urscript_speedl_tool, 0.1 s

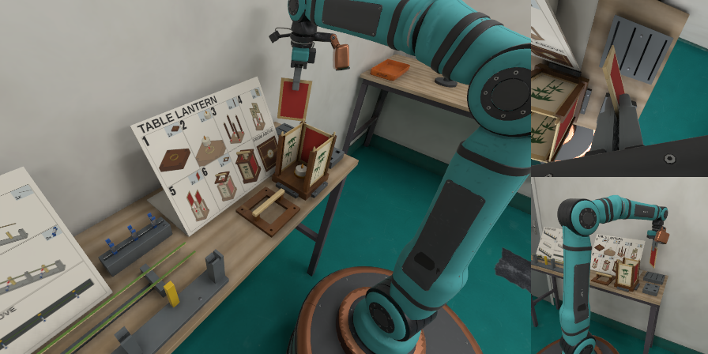R 117 353 855, 0 100 0, 13 0 99, 3. Base. Camera 1372, 4 66 75, 100 -6 0

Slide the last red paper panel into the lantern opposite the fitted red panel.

speedl(in_tool([0.029, -0.132, -0.157, -0.03, 0.00, -1.57]), a=5)
rq_move(255)
set_base([0.000, 0.000, 0.00])
